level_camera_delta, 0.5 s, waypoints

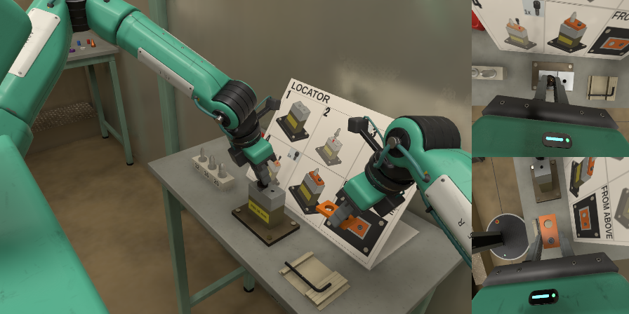R 196 424 483, -26 91 33, 80 1 60, 34. L 63 465 660, 32 93 19, 51 0 -86, 15. Base. Camera 1442, 0 53 85, 100 0 0

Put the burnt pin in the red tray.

R500499500500500500466 L500457499500500500485 B500500500
